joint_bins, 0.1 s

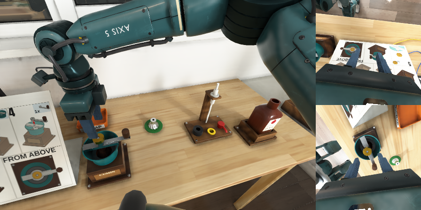R joints 118 -7 -108 80 -57 75 -9, 393 116 205, -1 1 -100, 100 -4 -1, 54. L joints 114 96 -95 131 -80 106 -144, 282 386 209, 0 0 -100, 0 100 0, 48. Torso joints 383. Base. Head -8 41. Camera 113 -12 499, 75 -10 -66, -14 -99 0

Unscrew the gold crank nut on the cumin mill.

132 127 124 129 133 124 164 125 128 128 128 128 128 128 128 111 128 128 128 128 128 128
